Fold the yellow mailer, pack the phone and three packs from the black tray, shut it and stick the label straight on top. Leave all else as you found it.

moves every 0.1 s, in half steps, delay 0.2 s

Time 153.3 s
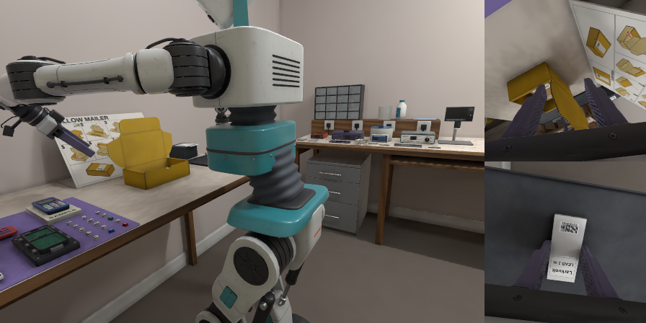C513 R475568565500600500583500445047e550488562 L364532470539571559435476572064e398481386

R500500500500500500493
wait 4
R502480500
R500454500
R492424493e496474503
R482406481e487466505
R456420456500500502500e458478505
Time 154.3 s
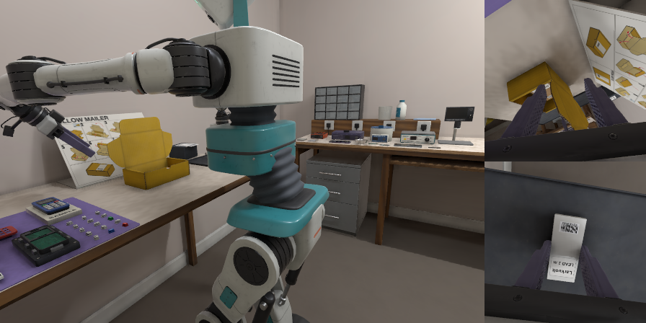C513 R476563565500600500583500445047e550486562 L364532470539571559435476572064e398481386

R433448432502500502500
R422466422503498504500
R422474418
R421480416501500504500
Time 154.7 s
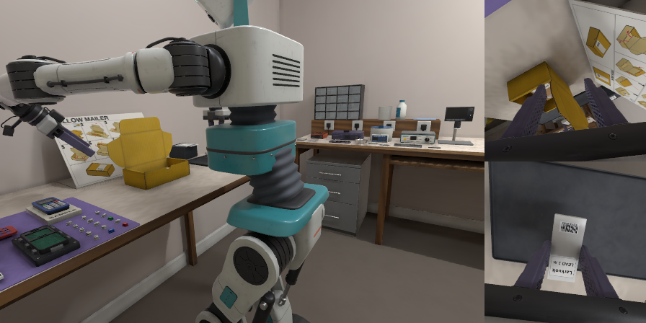C513 R466546556499600501583502445047e542481563 L364532470539571559435476572064e398480386

R421488414501500504500
R420496412
R424502412
R426506411
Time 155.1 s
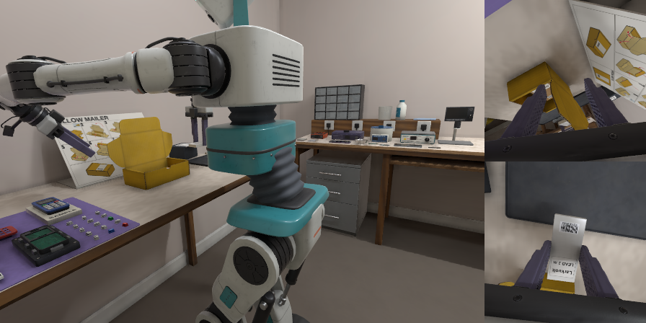C513 R449541537496600503584504445047e521481561 L364532470539571559435476572064e398480386

R424506412e410498451
R424506412e410492443
R424506412e415496436
R426508409e419504427
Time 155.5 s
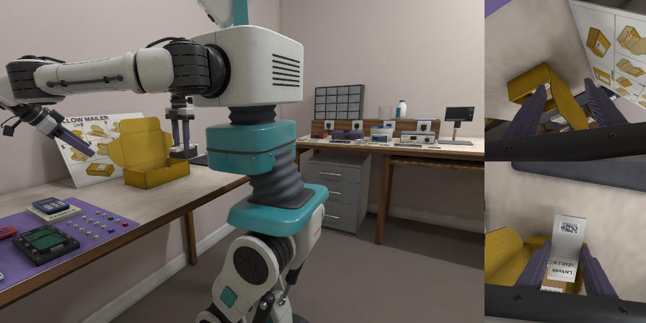C513 R432542517497600503584504445047e500482551 L364532470539571559435476572064e398480386

R431506416
R459504449
R487502484
R498500502
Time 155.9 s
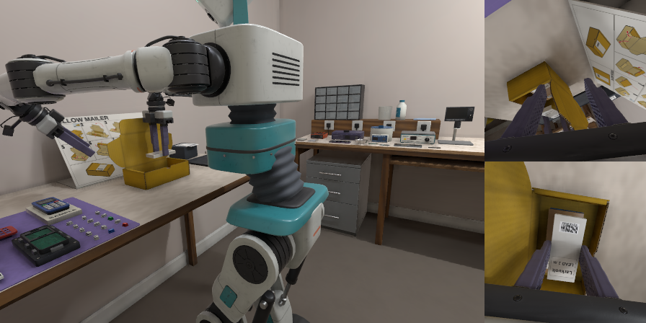C513 R416544497497600503584504445047e482481535 L364532470539571559435476572064e398480386

hold
hold
hold
R495546503
